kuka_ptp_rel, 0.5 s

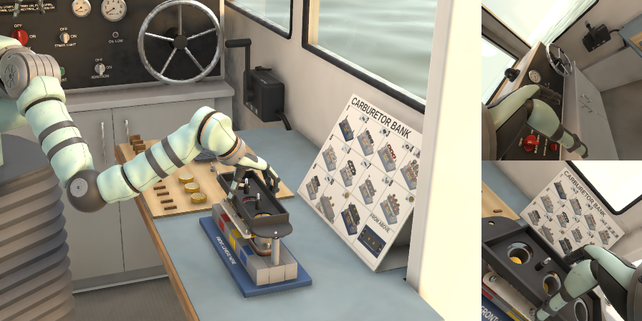R joints -12 44 61 95 82 -101 23, 241 -692 144, 6 3 -100, 85 -53 4, 81, tips 12 -14 102, 16 84 106, 3 81 106. L joints 59 98 -27 112 118 -94 64, 438 371 383, 0 0 -100, -100 0 0, 81, tips 13 10 103, 18 -89 104, 3 -89 105. Torso joints 315. Base. Camera -816 -1516 786, 72 58 -39, 63 -78 0

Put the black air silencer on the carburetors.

R: PTP_REL {A1 -2.23, A2 -1.12, A3 1.76, A4 1.48, A5 1.45, A6 -0.15, A7 -0.72}
R: GRIP(67.6)
R: SET_index({index_x 1.1, index_y 1.7, index_z -0.7})
L: PTP_REL {A1 -0.44, A2 0.66, A3 0.25, A4 0.23, A5 0.19, A6 0.61, A7 -0.36}
SET_base({forward 0.0, left 0.0, turn_left 0.05})
